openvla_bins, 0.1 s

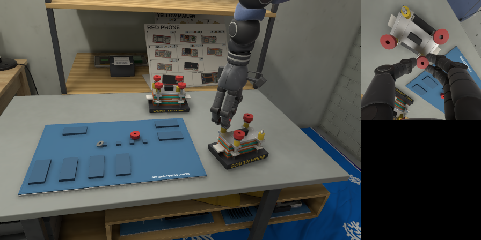R 140 -6 795, -8 85 53, -57 39 -72, 19, tips 0 -20 176, 15 21 178, -15 21 178. Base. Camera 522, 7 -85 -52

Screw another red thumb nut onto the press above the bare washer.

128 128 127 125 159 147 7 128 128 128 128 128 128 128 128 128 128 128 128
